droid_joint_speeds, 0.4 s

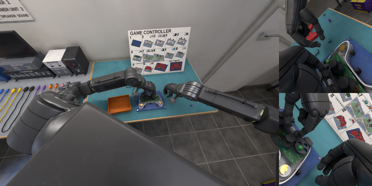R joints 76 30 -99 111 47 -50 44, 453 24 62, 0 0 -100, 63 78 0, 8, tips 13 29 105, 20 49 105, 6 50 105, -8 34 55, -18 33 50. L joints 20 49 -39 126 52 -62 -1, 409 122 50, 3 -4 -100, -59 81 -5, 13, tips 13 -21 105, 13 -56 106, 5 -36 62, -8 -34 55, -18 -33 49. Torso joints 762. Base. Head 29 59. Camera 113 33 567, 45 25 -86, 48 -88 0

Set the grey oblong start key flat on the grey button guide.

[0.01, 0.08, -0.01, 0.02, 0.03, 0.04, -0.05, 0.80, 0.000, -0.010, 0.000, 0.000, 0.012, 0.000, 0.000, 0.012, 0.000, 0.000, 0.000, 0.000, 0.000, 0.000, 0.000, 0.03, 0.01, 0.02, 0.03, 0.02, -0.04, 0.02, 0.84, -0.001, -0.002, -0.003, 0.000, 0.000, 0.000, 0.001, -0.002, 0.003, 0.000, 0.000, 0.000, 0.000, 0.000, 0.003, 0.000, 0.000, 0.000, 0.000, 0.00, 0.00]
